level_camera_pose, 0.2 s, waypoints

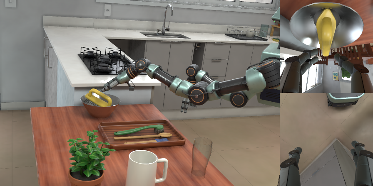R 367 747 2065, 0 100 0, -44 0 -90, 126, tips 0 -75 146, 12 74 147, -12 74 147. L -123 569 1747, -76 63 15, -21 -2 -98, 41, tips 0 30 145, 12 -29 147, -12 -29 147. Camera 721, 3 31 95, 100 -9 0
R592687766500600500456500410126t500500500i500500500m500500500 L469642687424563515479498402041t500500500i500500500m500500500

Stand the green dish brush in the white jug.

L470640687424563515479498402041
